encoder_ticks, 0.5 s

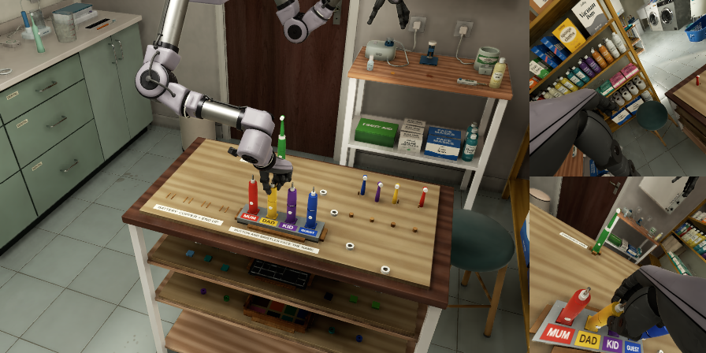R joints -12 37 94 73 -72 -80, 327 -380 146, 0 -1 -100, 27 96 -1, 19, tips 15 30 124, 22 65 125, 5 63 125, -11 40 62, -27 38 56. L joints 24 2 120 2 -107 1, 520 278 461, 0 0 -100, -100 0 0, 96, tips 15 12 123, 26 -105 124, 5 -106 125, -16 -106 122, -40 -102 103. Torso joints 781. Base. Camera 679 -1402 953, -28 77 -58, 94 35 0
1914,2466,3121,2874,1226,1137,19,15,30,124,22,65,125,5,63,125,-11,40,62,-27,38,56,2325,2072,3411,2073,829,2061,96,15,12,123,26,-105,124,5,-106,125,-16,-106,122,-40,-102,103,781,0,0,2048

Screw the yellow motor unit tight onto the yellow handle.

1740,2387,3261,2457,1576,1881,3,17,50,117,21,55,122,5,53,121,-11,41,57,-27,39,52,2325,2072,3411,2072,829,2061,96,15,12,123,26,-105,124,5,-106,125,-16,-106,122,-40,-102,103,781,0,0,2048
